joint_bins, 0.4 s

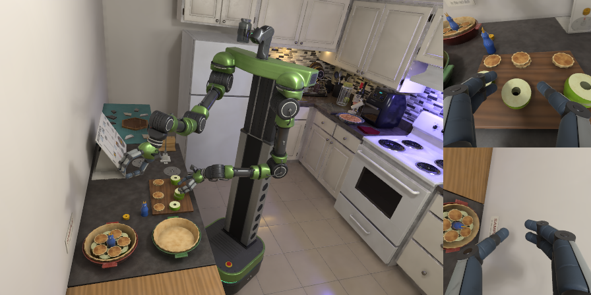R joints -23 63 54 -6 -96 23, 864 49 1281, 88 1 -48, 48 -6 87, 26, tips 0 -22 145, 12 21 147, -12 21 146. L joints -34 -13 105 47 -51 48, 455 -91 941, 75 -40 -54, -54 -83 -15, 66, tips 0 42 145, 12 -41 147, -12 -41 147. Torso joints 729. Camera 1327 875 1916, -68 -56 -47, -68 72 13

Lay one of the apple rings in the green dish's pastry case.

128 128 128 128 128 128 54 128 128 128 128 128 128 128 128 128 129 130 116 135 135 117 104 128 122 128 128 132 128 128 132 128 128
